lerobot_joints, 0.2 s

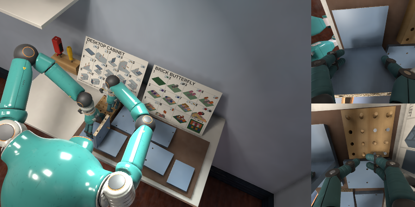R joints 93 15 -69 63 -101 89 -115, 512 62 84, 0 -1 -100, 100 0 0, 13, tips 0 -16 145, 12 14 147, -12 15 146. L joints 120 53 -114 127 -87 40 86, 344 56 107, 1 -24 -97, 99 -10 4, 87, tips 0 53 146, 12 -51 147, -12 -52 146. Torso joints 469. Base. Camera -193 -351 1284, 58 14 -80, 41 -90 13
{"right_j1.pos": 92.6, "right_j2.pos": 15.4, "right_j3.pos": -69.1, "right_j4.pos": 62.5, "right_j5.pos": -100.9, "right_j6.pos": 89.4, "right_j7.pos": -115.3, "right_grip.pos": 11, "right_thumb_x.pos": 0.0, "right_thumb_y.pos": -16.0, "right_thumb_z.pos": 145.3, "right_index_x.pos": 11.5, "right_index_y.pos": 14.1, "right_index_z.pos": 146.7, "right_middle_x.pos": -11.5, "right_middle_y.pos": 14.6, "right_middle_z.pos": 146.3, "left_j1.pos": 120.1, "left_j2.pos": 52.9, "left_j3.pos": -114.2, "left_j4.pos": 127.4, "left_j5.pos": -87.1, "left_j6.pos": 39.9, "left_j7.pos": 86.5, "left_grip.pos": 69, "left_thumb_x.pos": 0.0, "left_thumb_y.pos": 52.9, "left_thumb_z.pos": 145.8, "left_index_x.pos": 11.5, "left_index_y.pos": -51.5, "left_index_z.pos": 146.6, "left_middle_x.pos": -11.5, "left_middle_y.pos": -51.7, "left_middle_z.pos": 146.4, "t1.pos": 469.2, "forward.pos": 0.0, "left.pos": 0.0, "turn_left.pos": 0.0}

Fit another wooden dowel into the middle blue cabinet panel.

{"right_j1.pos": 92.1, "right_j2.pos": 15.1, "right_j3.pos": -69.4, "right_j4.pos": 62.1, "right_j5.pos": -101.2, "right_j6.pos": 88.7, "right_j7.pos": -115.4, "right_grip.pos": 10, "right_thumb_x.pos": 0.0, "right_thumb_y.pos": -16.1, "right_thumb_z.pos": 145.3, "right_index_x.pos": 11.5, "right_index_y.pos": 14.0, "right_index_z.pos": 146.7, "right_middle_x.pos": -11.5, "right_middle_y.pos": 14.0, "right_middle_z.pos": 146.4, "left_j1.pos": 120.1, "left_j2.pos": 52.9, "left_j3.pos": -114.2, "left_j4.pos": 127.3, "left_j5.pos": -87.1, "left_j6.pos": 39.9, "left_j7.pos": 86.4, "left_grip.pos": 69, "left_thumb_x.pos": 0.0, "left_thumb_y.pos": 52.9, "left_thumb_z.pos": 145.9, "left_index_x.pos": 11.5, "left_index_y.pos": -51.9, "left_index_z.pos": 146.5, "left_middle_x.pos": -11.5, "left_middle_y.pos": -51.5, "left_middle_z.pos": 146.5, "t1.pos": 469.2, "forward.pos": 0.1, "left.pos": 0.0, "turn_left.pos": 0.0}
